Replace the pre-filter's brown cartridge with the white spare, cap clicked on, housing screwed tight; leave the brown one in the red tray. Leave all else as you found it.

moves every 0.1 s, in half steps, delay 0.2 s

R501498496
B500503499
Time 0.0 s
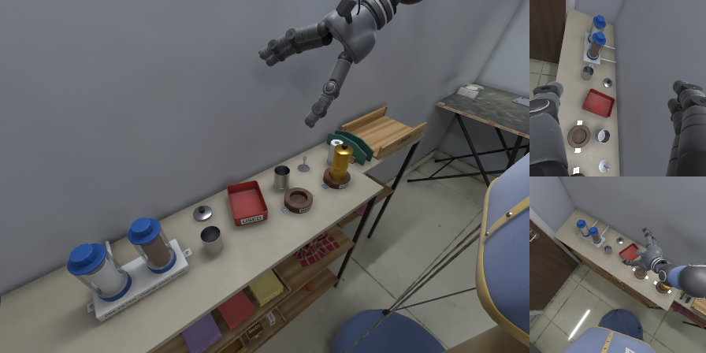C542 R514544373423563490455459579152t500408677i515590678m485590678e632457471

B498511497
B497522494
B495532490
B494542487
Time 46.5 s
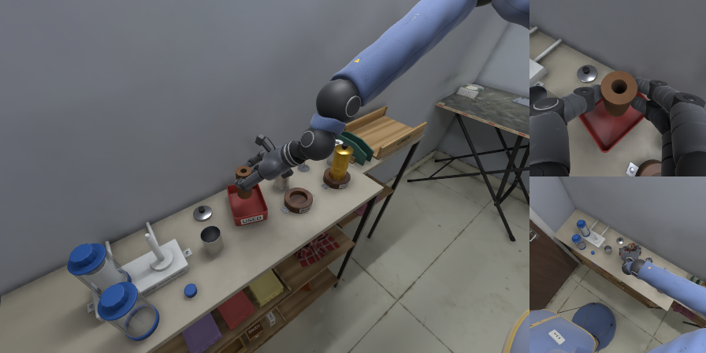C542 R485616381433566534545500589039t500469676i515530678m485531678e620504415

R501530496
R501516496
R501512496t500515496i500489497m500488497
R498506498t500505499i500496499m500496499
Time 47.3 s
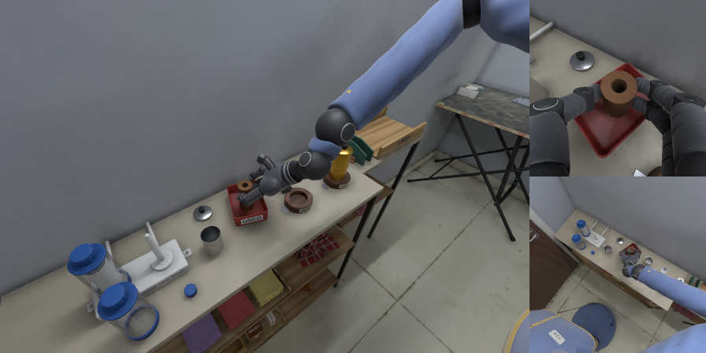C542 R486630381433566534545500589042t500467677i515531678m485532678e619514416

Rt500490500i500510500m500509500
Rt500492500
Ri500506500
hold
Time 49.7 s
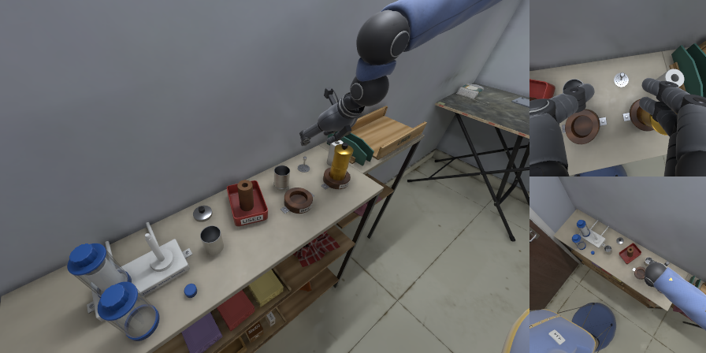C542 R545602413480583552594501534068t500454676i515544678m485545678e649488410

R572538553491534496500e544526496
R569550550491532496500e540530497
R562550543492528498500e538532496
R537530525496516499500
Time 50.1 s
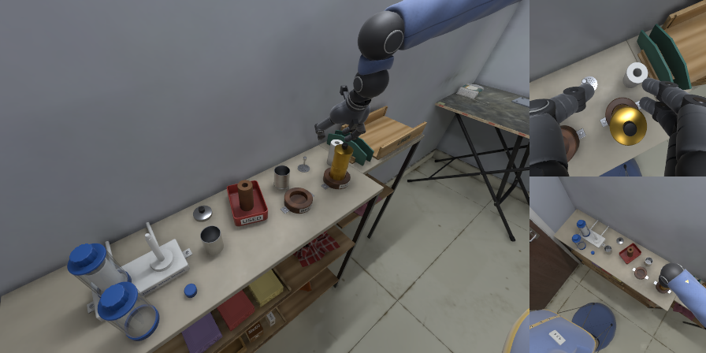C542 R562609426496588548600500509068t500454676i515544678m485545678e660492409

R511506505
hold
hold
hold
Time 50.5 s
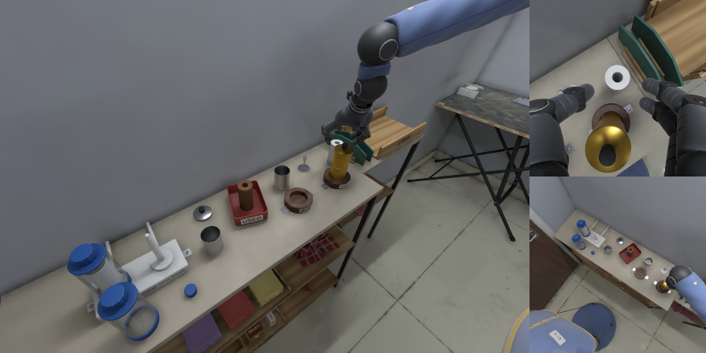C542 R569616431501589545600500498068t500454676i515544678m485545678e665496408

R500498498
hold
R498498498
hold
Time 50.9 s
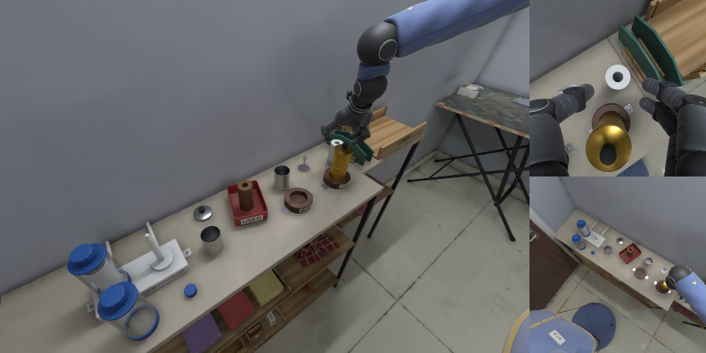C542 R569616431501589545600500499068t500454676i515544678m485545678e665496408

hold
hold
R501516506
R502536517
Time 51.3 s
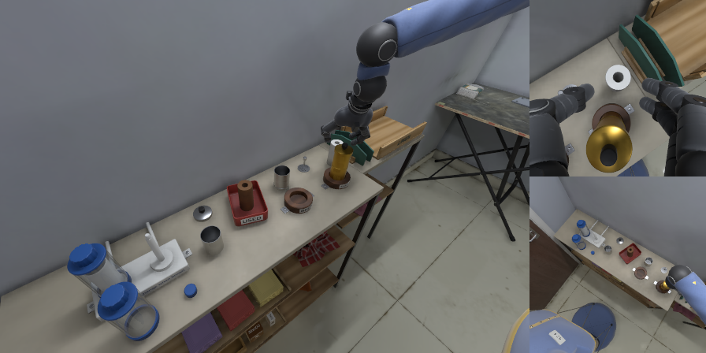C542 R569616431501589545600500499068t500454676i515544678m485545678e664496409

R501546523
R501546521
R500538516
R499526512e500514502
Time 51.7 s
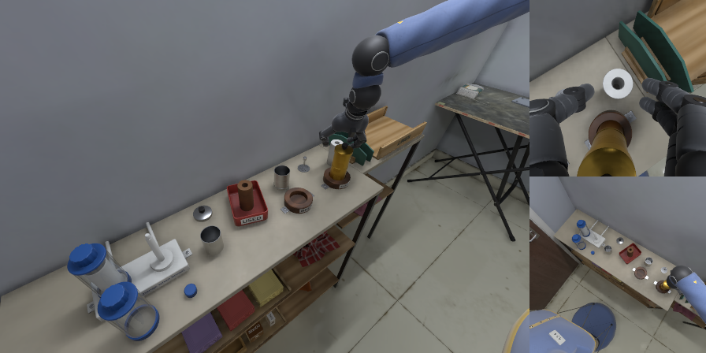C542 R569624435501589545600500498068t500454676i515544678m485545678e664500409

R501512504
hold
hold
Rt500504500i500496500m500496500
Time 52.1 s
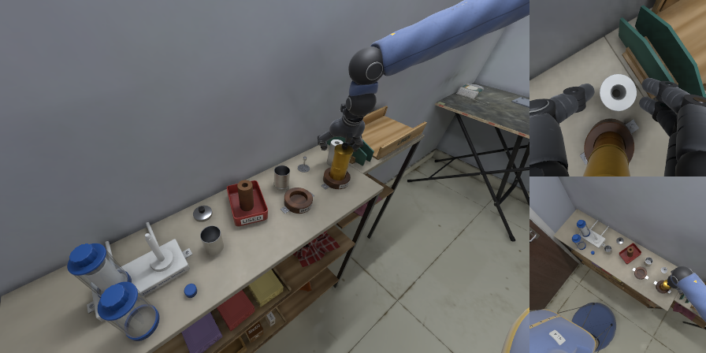C542 R569630438501589545600500498068t500454676i515544678m485545678e662502410

R498498498t500505500i500495500m500495500
Rt500505500i500495500
Rt500505500i500495500m500495500
Rt500505500i500495500m500495500
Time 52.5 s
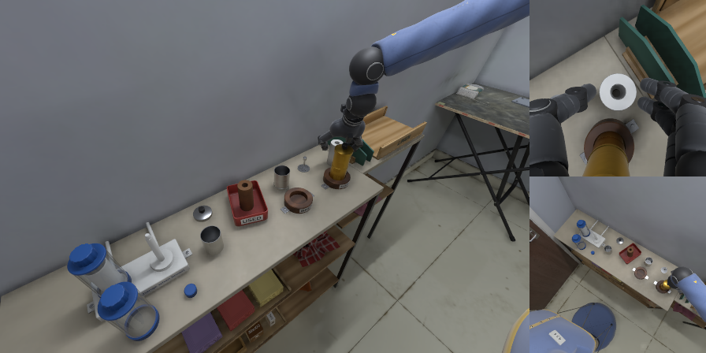C542 R569630438501589545600500499061t500458676i515541678m485541678e663503410

Rt500505500i500495500
Rt500505500i500495500m500496500
Rt500505500i500495500m500496500
Rt500505500i500495500m500496500
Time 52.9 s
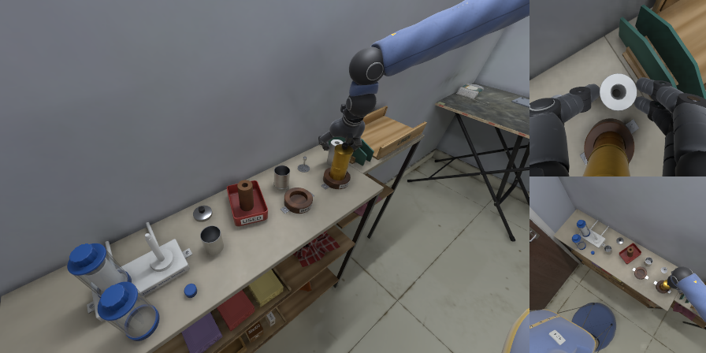C542 R569630438501589545600500499050t500464677i515535678m485536678e663503410

Rt500505500i500495500m500496500
Rt500499500i500501500m500496500
Rt500499500i500501500m500496501
Rm500496501
Rt500506498i500496499m500498499
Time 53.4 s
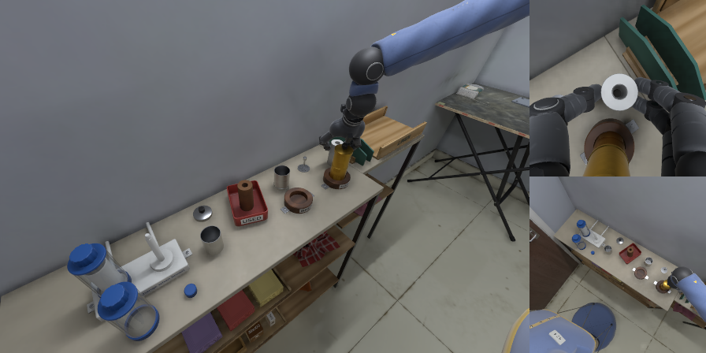C542 R569630438501589545600500499042t500467677i515532678m485531678e663503410

Rt500514496i500490497m500494497
Rt500520494i500485496m500488496
Rt500520494i500484496m500486496
hold
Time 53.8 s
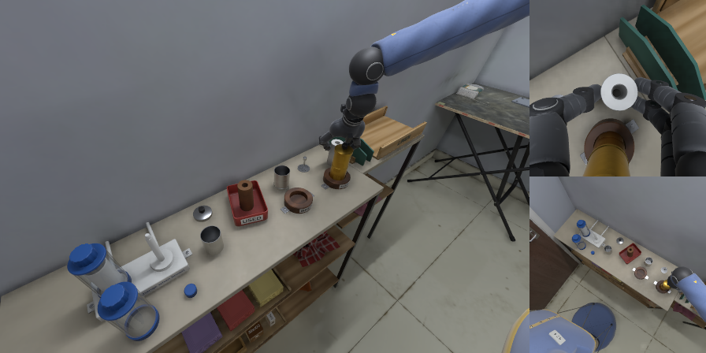C542 R569630438501589545600500499039t500469676i515531678m485530678e663503410

Rm500486496
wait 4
R499494496
hold
hold
hold
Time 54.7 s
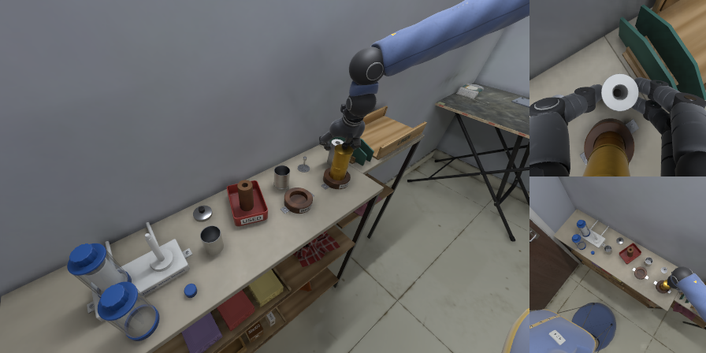C542 R569630438501589545600500499038t500470676i515531678m485530678e663503410

R501468496
R499438496
R487422487500498500500
R473422475500494500500e499468496
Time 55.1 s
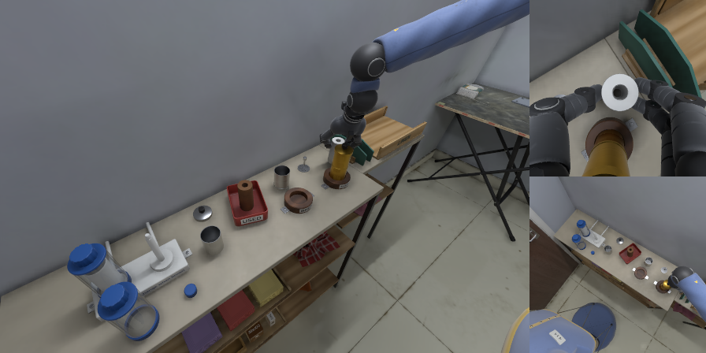C542 R569625438501589545600500499038t500470676i515531678m485530678e664502410

R452434460500486500500e480464499
R432450446500478498500e455470506
R426460438500476498500e451474507
R424462438500476500500e447478506
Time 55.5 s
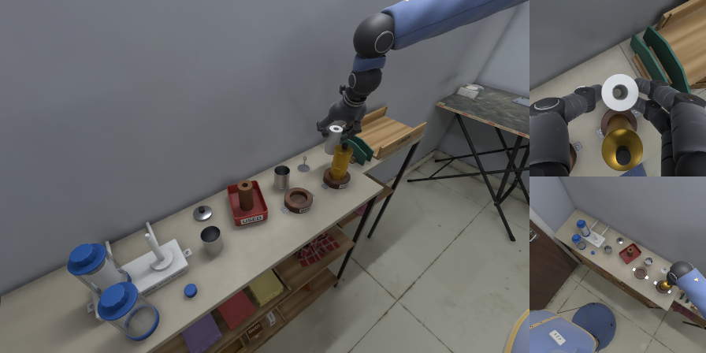C542 R561610431496589545600501507038t500470676i515531678m485530678e663494409

R426464438500478500500e454476506
R425466434498476502500e448476503
R423470433498476500500
R422474435500474500500
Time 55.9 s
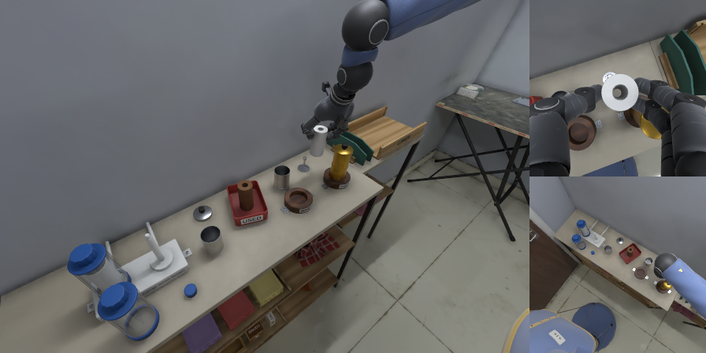C542 R544603418489589544597500525038t500470676i515531678m485530678e649487410

R422480435500474502500
R422480435500476502500e443484499
R422480435500476500500
R421478433500474500500
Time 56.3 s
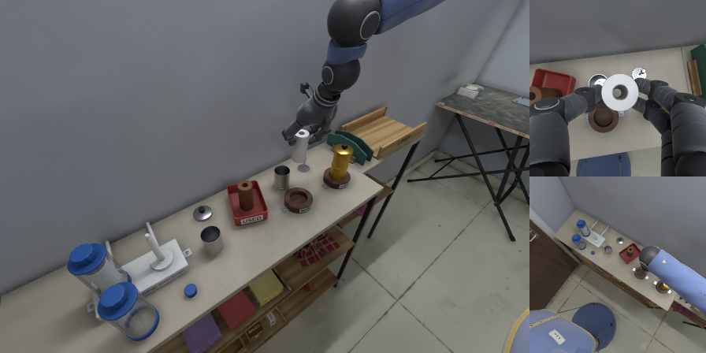C542 R526598404480589541590500543038t500470676i515531678m485530678e634483411

R421480433498474502500t500513496i500488497m500489497e444492495
R421480433498474502500e444490493
R421480435500474502500t500515496i500486497m500487497e440492493
R422480435500476502500t500517495i500485496m500486496
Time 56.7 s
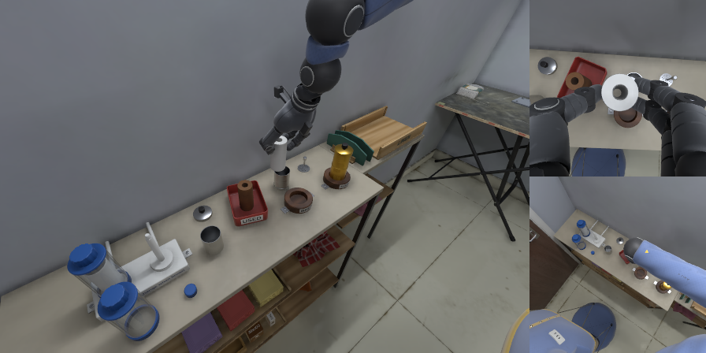C542 R508594389473589536580500560038t500470676i515531678m485530678e618478409

R423480433500474500500t500518494i500484496m500485496
R421482433500474500500t500517495i500486497m500487497
R421480435498474502500t500513496i500489497m500490497e444496485
R422480435498474502500t500514496
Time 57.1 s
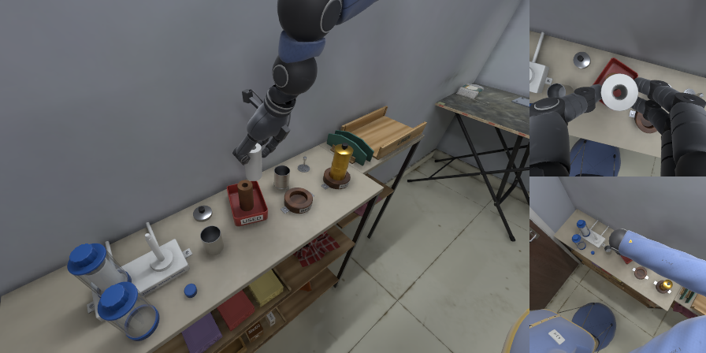C542 R490590375467589531567499574038t500469676i515531678m485529678e602475407

R422478435500474502500t500516495i500487496m500488496
R422480435500476502500t500518494i500485496m500486496
R423484433500476502500t500516495i500487496m500487496e443500481
R421486433500474500500t500518494i500486496e439500478
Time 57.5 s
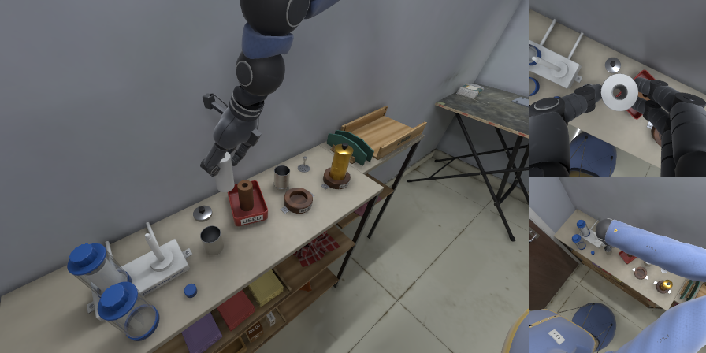C542 R472586361462589523551500586038t500469676i515531678m485529678e587473402

R421490435500474500500t500519494i500485496m500486496e439508478
R419494434500474502500e441512478
R421498433500474502500e441516478
R421502433500474502500e438520476
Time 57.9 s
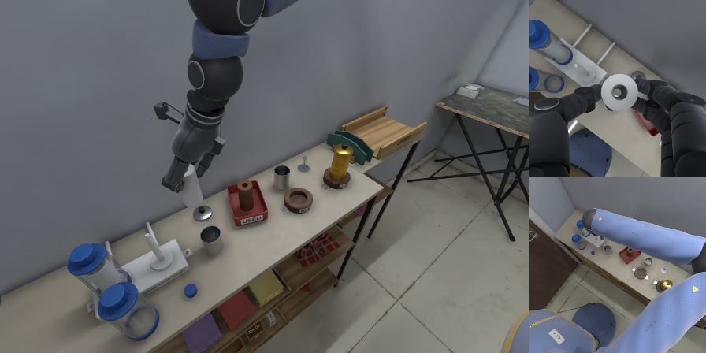C542 R454584346458590515533500594038t500469676i515530678m485529678e572472396

R424504438500476502500e440520474
R429506441500478502500
R454518461500484502500
R480528481
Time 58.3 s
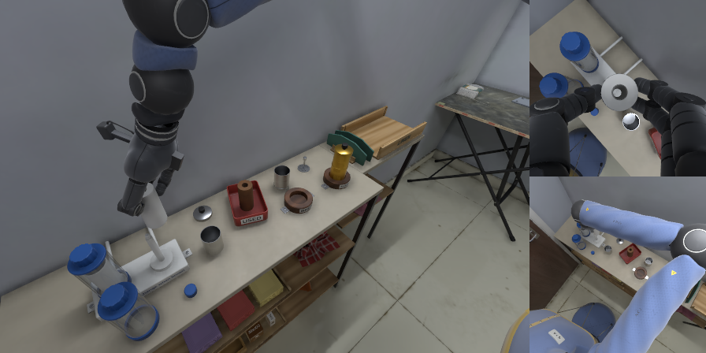C542 R437585332456589507515500599038t500469676i515530678m485529678e557474390

R497518495500498502500
Rt500516495i500487497m500488496
Rt500513496i500490497m500490497
hold
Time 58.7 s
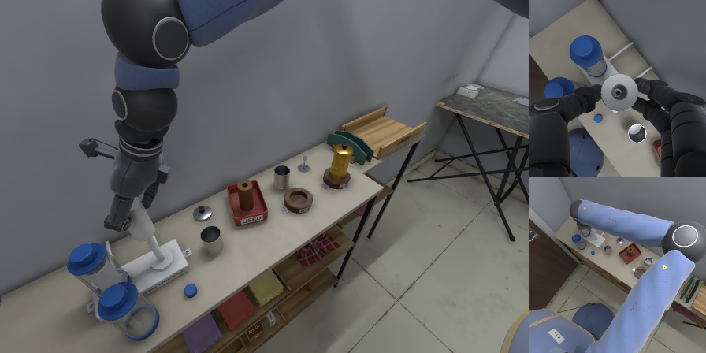C542 R432590329455589504510500600038t500469676i515530678m485529678e551479387

hold
Rt500514496i500489497m500489497
R501500496t500516495i500487497m500488496
Rt500518495i500485497m500486496
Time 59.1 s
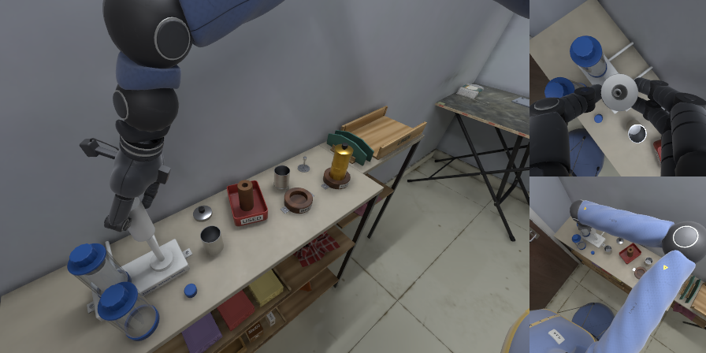C542 R432590329455589504510500600038t500469676i515531678m485529677e551479388

R500500498t500519494i500485496
Rt500516495i500487497m500487496
Rt500513496i500490497m500490497
hold
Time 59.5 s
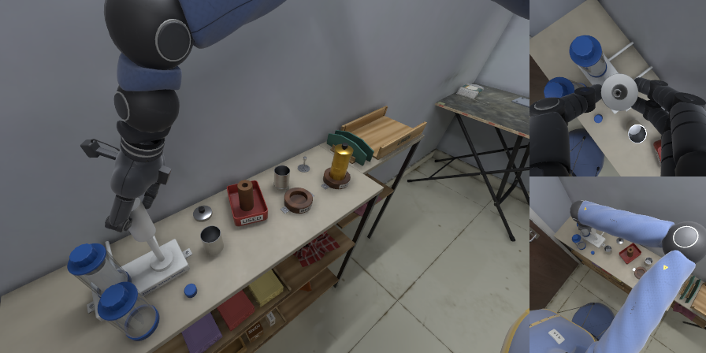C542 R432590329455589504510500600038t500469676i515531678m485529677e551479388

hold
R500502498
R500506498
R500508498
R500508498
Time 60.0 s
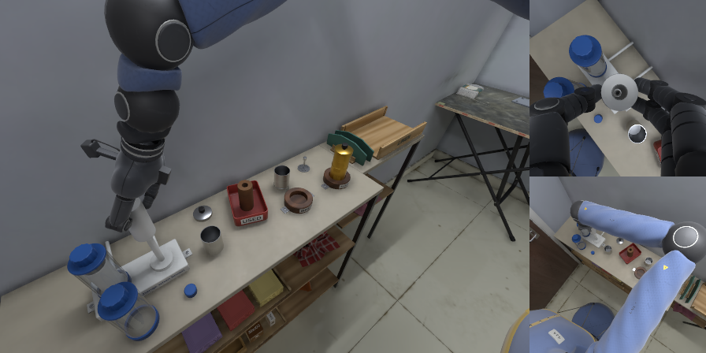C542 R432591329455589504510500600038t500469676i515531678m485529677e551479388

R501508496
R501506496
R499506496
R498506498
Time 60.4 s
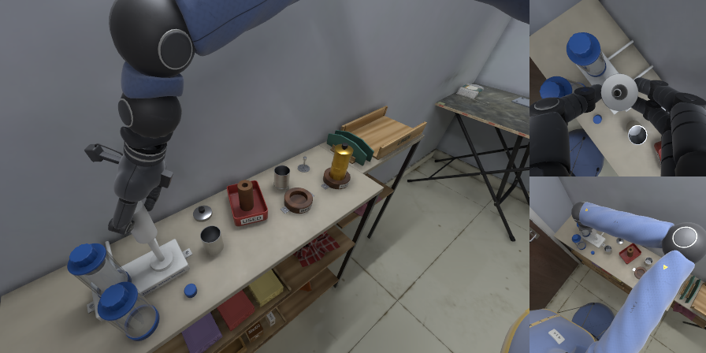C542 R432593329455589504510500600038t500469676i515531678m485529677e551481388

R500508498
R500508498
R501506496
R501504496
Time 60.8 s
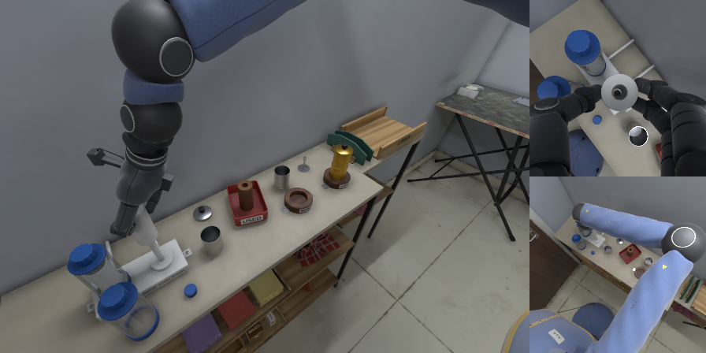C542 R432595329455589504510500600038t500469676i515531678m485529677e550482388

hold
hold
hold
R499520496
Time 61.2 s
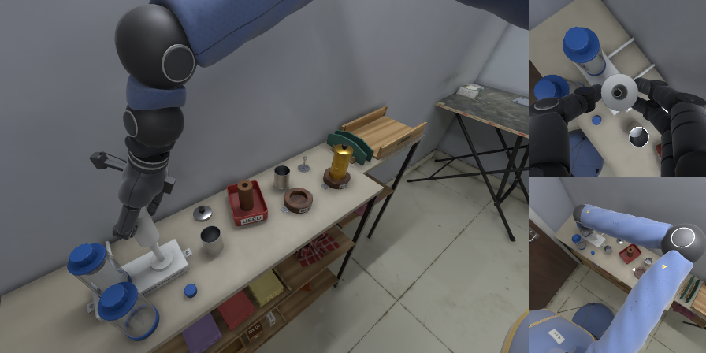C542 R432597329455589504510500600038t500469676i515531678m485529677e550483388

R499544494
R499564494i500488497m500489497
R499572496t500516495i500487497m500487496e485548503
R501572496t500518495i500485497m500486496
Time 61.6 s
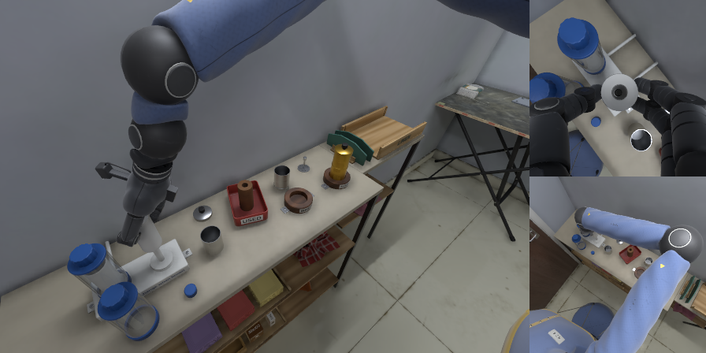C542 R432603329455589504510500600038t500469676i515531678m485529677e549487389

R501556496t500519494i500485496m500485495
R503540495t500518494m500485496
R501520496t500512497i500490498m500490498
R499508496t500504499i500497499m500497499
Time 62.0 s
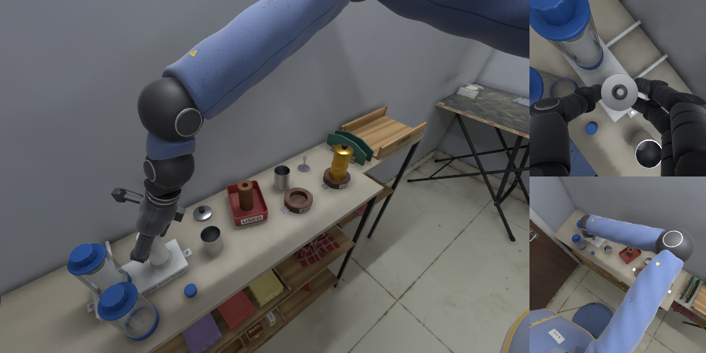C542 R432618329455589504510500600038t500470676i515531678m485529677e546496389

R499502496t500499500i500501500m500501500
Rt500498500i500502500m500502500
Rt500497500i500502500m500503500
Rt500496500i500503500m500504500
Rt500489500i500511500m500511500
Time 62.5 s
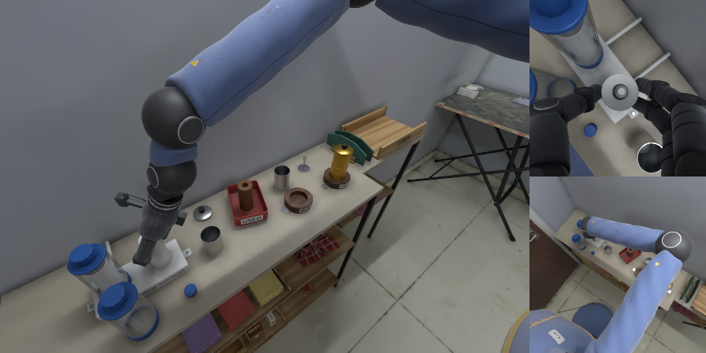C542 R432620329455589504510500600042t500468677i515533678m485531678e545499389

Ri500509500m500509500
Ri500505500
Ri500501500
hold
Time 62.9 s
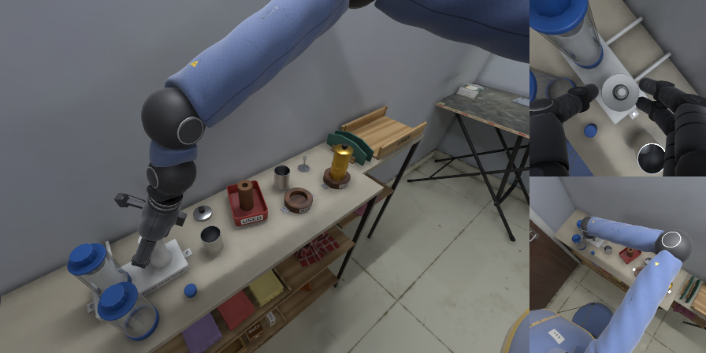C542 R432621329455589504510500600060t500459677i515541678m485540678e545499389

R503492497
R507484497
R515468495
R524450493
R531452489499502494500t500508500i500492500m500492500
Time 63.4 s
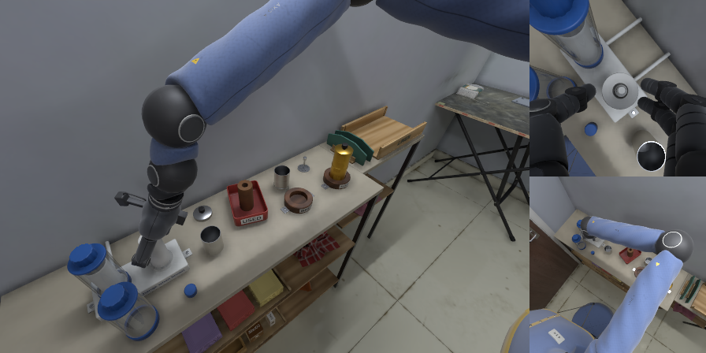C542 R433619329455589504510500600063t500456677i515542678m485542678e546498389

R534472479498504483500t500502500i500498500m500499500
R535500465498508473500t500509498i500493499m500494499
R533526454496512464500t500505500i500495500m500496500
R531548454494514462500
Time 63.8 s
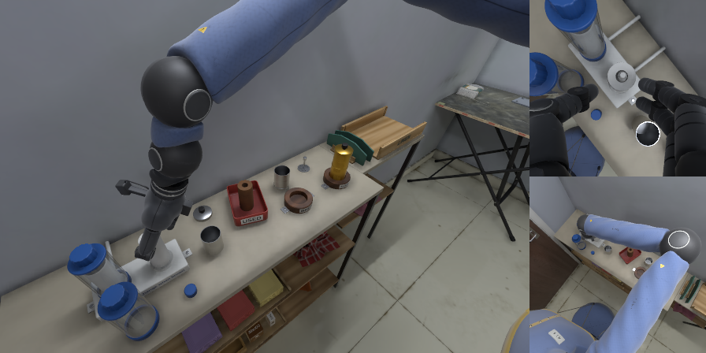C542 R440611326459591504511501599055t500461677i515538678m485538678e548491389

R530568458495514466500t500502501i500496501m500497501e435534454
R531578462495512468500i500499500m500499500
R529582463495510470500t500509498i500493498m500493499
R521562472495508478500t500501500i500499500m500498500
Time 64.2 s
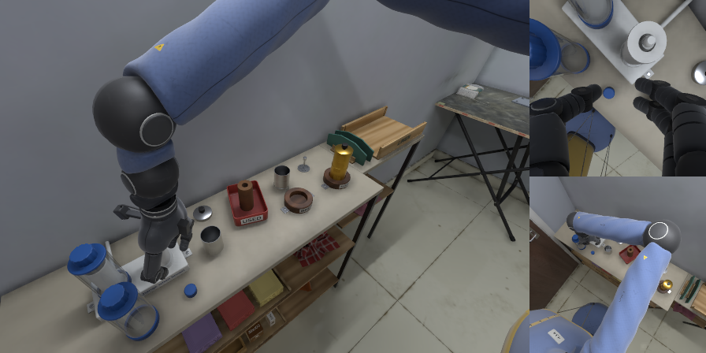C542 R447621317484599503521500598046t500466676i515533678m485535678e535493380

R510526484
R503502495500500498500m500501501
hold
hold
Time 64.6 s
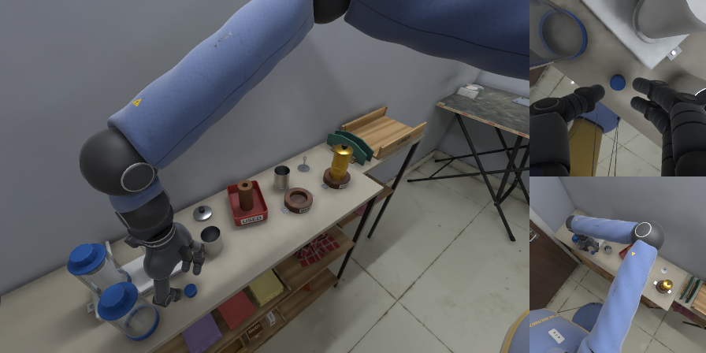C542 R452634312500600499527501596040t500469676i515531678m485531678e527503375

R499518496
R501538494
R501540496
R500532498
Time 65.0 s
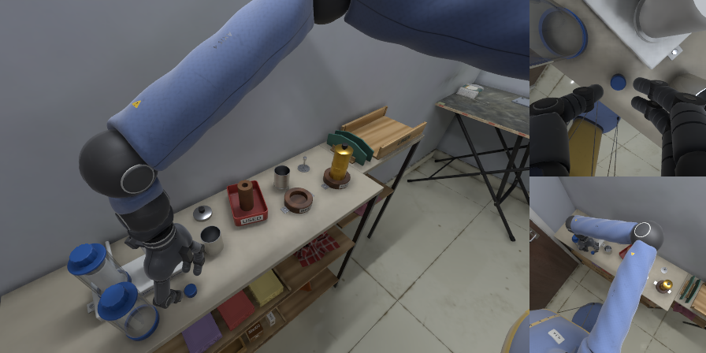C542 R452636312500600500526500596041t500468676i515531678m485532678e527504374

R501524496
R501514496
R500506498
hold
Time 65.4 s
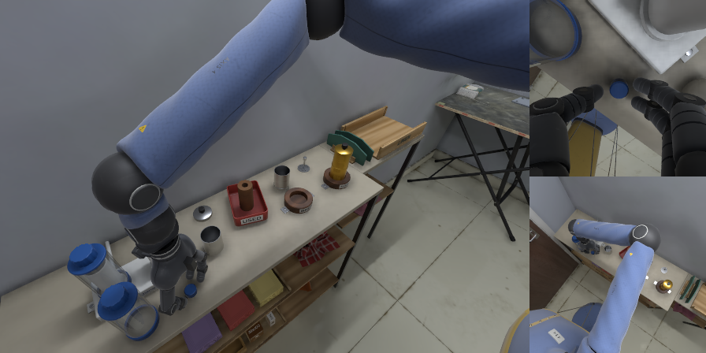C542 R452644312500600500526500596041t500468676i515531678m485532678e525509374

hold
Rt500505500i500495500m500495500
hold
Rt500505500i500495500m500495500
Rt500505500i500495500m500495500
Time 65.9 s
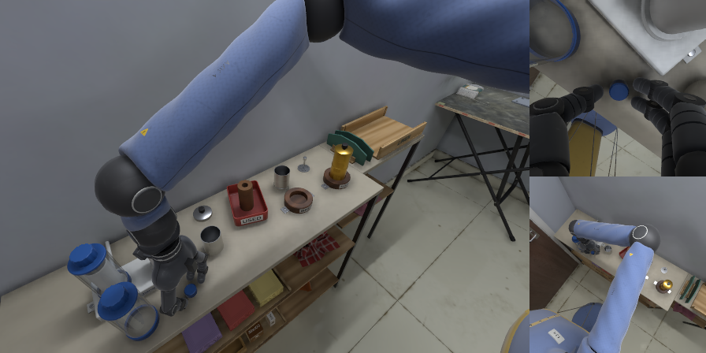C542 R452645312500600500526500596039t500469677i515530678m485531678e525510374

Rt500505500i500495500m500495500
Rt500505500i500495500m500495500
Rt500505500i500495500m500495500
Rt500501500i500494500m500495500
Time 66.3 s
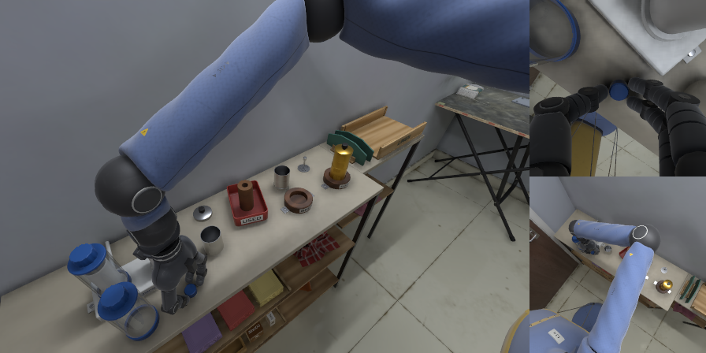C542 R452645312500600500526500596026t500476676i515524678m485524678e525510374

Rt500502499i500498499m500498499
Rt500507497i500495498m500496498
Rt500512496i500493497m500493497
Rt500512496i500492497m500492497
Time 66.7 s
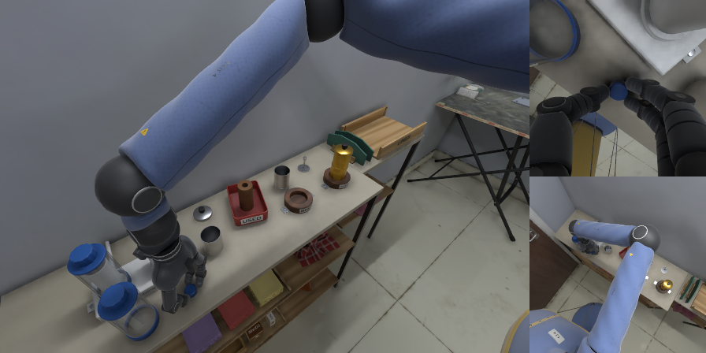C542 R452645312500600500526500596021t500477677i515521678m485521678e525510374

Rt500512496i500491497
hold
Rt500511496
hold
hold
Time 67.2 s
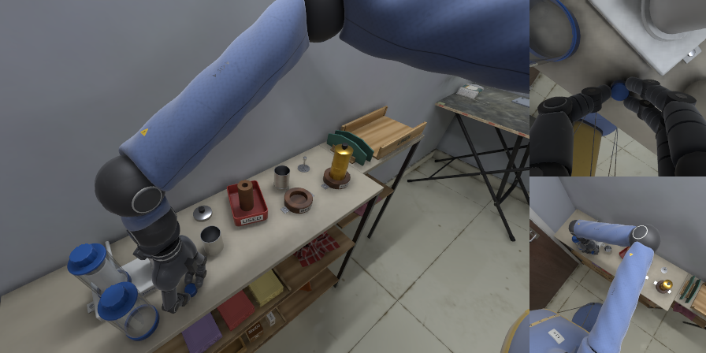C542 R452645312500600500526500596018t500479676i515520678m485520678e525510374

R498480498
R498456498
R500430498
R498410498
R496406499
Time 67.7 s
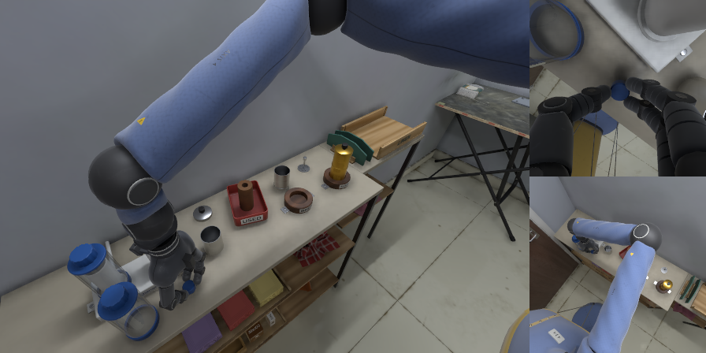C542 R452639312500600500526500596018t500479676i515520678m485520678e526507374

R489412504
R476424517500500498500e504450491
R461434528
R448446539
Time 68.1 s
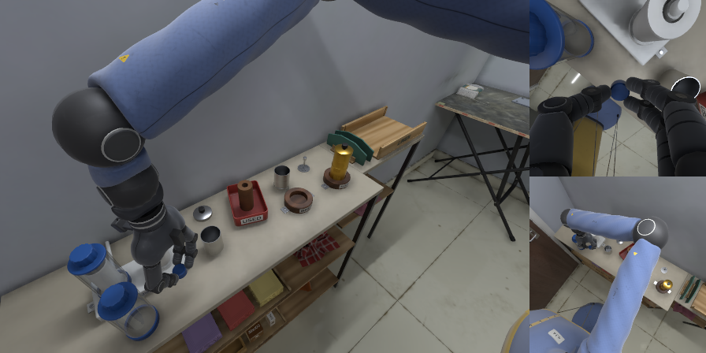C542 R451619313500600500526500596018t500479676i515520678m485520678e529495375

R438454547
R434458548
R438462545
R460486530
